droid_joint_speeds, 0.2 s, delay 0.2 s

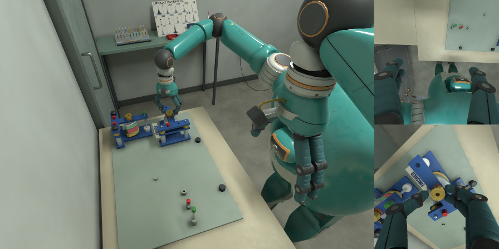R joints 108 98 -94 109 103 -78 -116, 433 -397 137, 0 0 -100, -85 53 0, 31, tips 0 -25 145, 12 24 146, -12 23 146. L joints 128 66 -54 106 -51 115 -7, 342 146 406, 0 0 -100, 0 -100 0, 126, tips 0 75 145, 12 -74 147, -12 -74 147. Torso joints 444. Base. Camera 565 336 707, -21 -72 -66, -95 30 -2

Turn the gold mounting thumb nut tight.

[-0.12, 0.00, 0.14, 0.01, -0.01, -0.02, -1.54, 0.76, 0.000, 0.000, 0.000, 0.000, 0.000, 0.000, 0.000, 0.000, 0.000, 0.00, 0.00, 0.00, 0.00, 0.00, 0.00, 0.00, 0.00, 0.000, 0.000, 0.000, 0.000, 0.000, 0.000, 0.000, 0.000, 0.000, 0.000, 0.000, 0.000, 0.00]
